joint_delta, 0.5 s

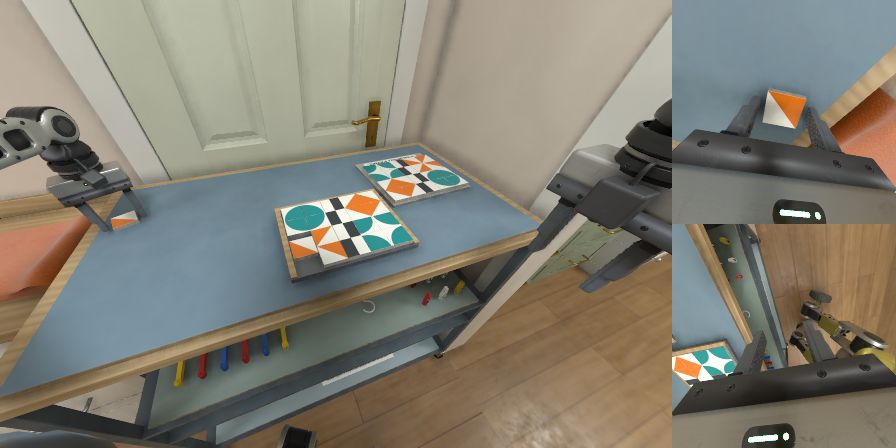R joints 96 60 -71 123 -73 108 -53, 340 -230 154, 0 0 -100, -87 -49 0, 52. L joints 93 74 -96 63 92 -88 -139, 429 577 26, 0 0 -100, -79 61 0, 63. Torso joints 388. Base. Head 10 42. Camera 122 15 368, 73 13 -67, 17 -98 0

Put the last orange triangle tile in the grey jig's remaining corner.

L508500503501498490501474 B500500500
